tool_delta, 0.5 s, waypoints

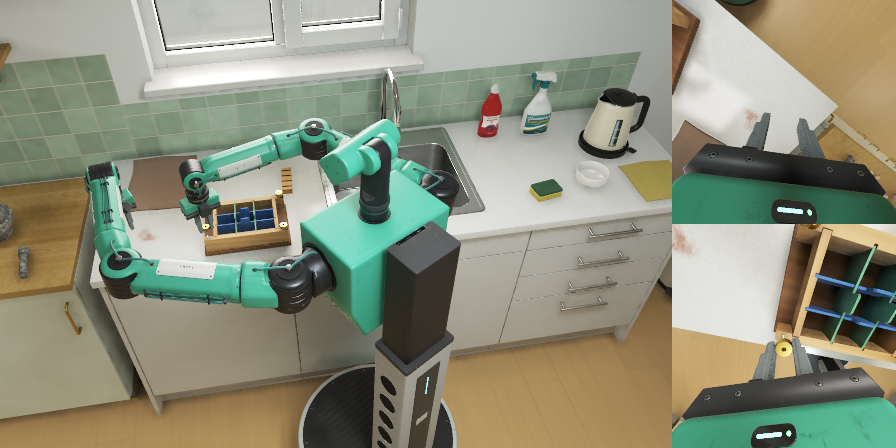R -432 1293 1328, 0 100 0, 85 0 53, 24. L -673 1261 1290, 0 100 0, -80 0 -60, 40. Base. Camera 1408, -1 70 72, 100 2 0

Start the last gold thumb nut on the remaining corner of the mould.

R497500520500501500476 B500500500
